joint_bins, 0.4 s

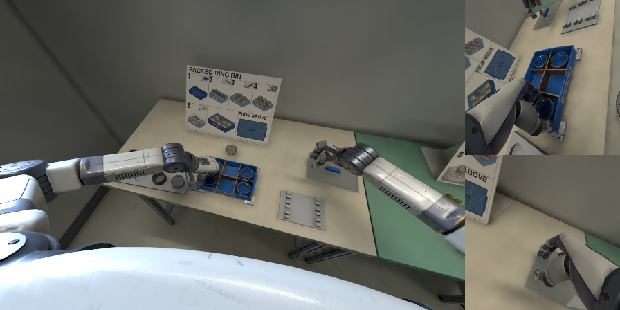R joints 37 54 -57 101 34 -51 66, 572 -255 68, 4 25 -97, 98 -18 0, 29, tips 15 25 125, 23 69 126, 6 69 125, -10 40 66, -21 39 59. L joints 43 54 -77 114 48 -45 13, 437 152 36, -4 5 -100, -64 77 7, 33, tips 14 -14 124, 14 -79 125, 6 -44 63, -10 -42 56, -22 -41 51. Torso joints 829. Base. Head 9 54. Camera 122 12 671, 58 9 -81, 16 -99 0

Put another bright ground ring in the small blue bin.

128 128 128 128 128 128 128 79 128 128 128 128 128 128 128 128 128 128 128 128 128 128 128 131 131 130 133 131 124 129 92 128 128 128 129 127 128 128 128 128 128 128 128 128 128 128 128 128 128 128 128 128
